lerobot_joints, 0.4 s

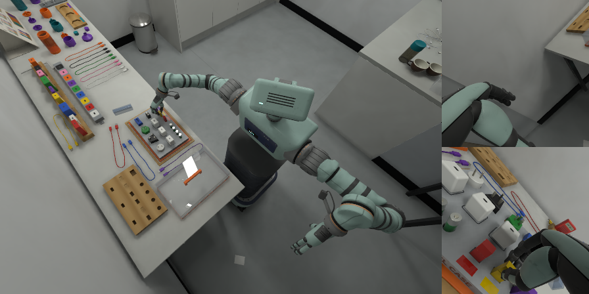R joints -13 47 49 121 96 -101 27, 339 -519 59, 0 -1 -100, 100 -4 0, 3, tips 14 29 104, 20 45 105, 5 44 105. L joints -13 93 72 128 139 -117 78, 350 373 305, 0 -1 -100, -100 0 0, 81, tips 13 10 103, 18 -89 104, 3 -90 105. Torso joints 166. Base. Camera 596 173 1019, -34 -28 -90, -72 69 6
{"right_j1.pos": -12.7, "right_j2.pos": 47.0, "right_j3.pos": 48.9, "right_j4.pos": 121.5, "right_j5.pos": 96.1, "right_j6.pos": -100.9, "right_j7.pos": 27.2, "right_grip.pos": 4, "right_thumb_x.pos": 13.6, "right_thumb_y.pos": 28.8, "right_thumb_z.pos": 103.9, "right_index_x.pos": 19.5, "right_index_y.pos": 45.4, "right_index_z.pos": 104.7, "right_middle_x.pos": 5.0, "right_middle_y.pos": 44.4, "right_middle_z.pos": 104.7, "left_j1.pos": -12.6, "left_j2.pos": 93.1, "left_j3.pos": 72.1, "left_j4.pos": 127.7, "left_j5.pos": 138.8, "left_j6.pos": -116.7, "left_j7.pos": 78.3, "left_grip.pos": 100, "left_thumb_x.pos": 12.7, "left_thumb_y.pos": 10.4, "left_thumb_z.pos": 103.3, "left_index_x.pos": 17.8, "left_index_y.pos": -89.1, "left_index_z.pos": 104.3, "left_middle_x.pos": 3.4, "left_middle_y.pos": -89.6, "left_middle_z.pos": 105.2, "t1.pos": 166.2, "forward.pos": 0.0, "left.pos": 0.0, "turn_left.pos": 0.0}

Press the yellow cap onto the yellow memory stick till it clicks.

{"right_j1.pos": -13.7, "right_j2.pos": 47.2, "right_j3.pos": 49.2, "right_j4.pos": 122.7, "right_j5.pos": 96.4, "right_j6.pos": -101.0, "right_j7.pos": 28.4, "right_grip.pos": 7, "right_thumb_x.pos": 13.5, "right_thumb_y.pos": 27.8, "right_thumb_z.pos": 104.0, "right_index_x.pos": 20.0, "right_index_y.pos": 46.9, "right_index_z.pos": 105.0, "right_middle_x.pos": 4.9, "right_middle_y.pos": 45.5, "right_middle_z.pos": 104.7, "left_j1.pos": -12.6, "left_j2.pos": 93.0, "left_j3.pos": 72.3, "left_j4.pos": 127.5, "left_j5.pos": 139.0, "left_j6.pos": -117.0, "left_j7.pos": 78.3, "left_grip.pos": 100, "left_thumb_x.pos": 12.7, "left_thumb_y.pos": 10.4, "left_thumb_z.pos": 103.3, "left_index_x.pos": 17.8, "left_index_y.pos": -89.1, "left_index_z.pos": 104.3, "left_middle_x.pos": 3.4, "left_middle_y.pos": -89.6, "left_middle_z.pos": 105.2, "t1.pos": 165.6, "forward.pos": 0.0, "left.pos": -0.1, "turn_left.pos": 0.0}
